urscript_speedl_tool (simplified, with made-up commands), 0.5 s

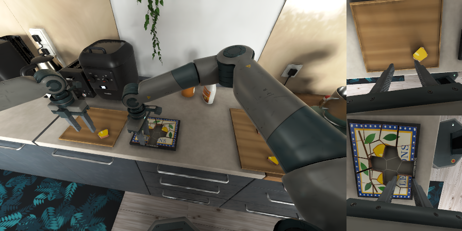R -139 552 377, 0 100 0, -24 0 -97, 46. L -419 511 400, 0 100 0, 100 0 -8, 63. Base. Head -6 46. Camera 583, 0 72 69, 100 0 0

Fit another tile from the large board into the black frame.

right: speedl(in_tool([-0.001, 0.000, 0.001, 0.00, 0.00, 0.00]), a=5)
right: rq_move(144)
left: speedl(in_tool([0.000, 0.000, 0.000, 0.00, 0.00, 0.00]), a=5)
left: rq_move(129)
set_base([0.000, 0.000, 0.000])
set_head([0.00, 0.00])
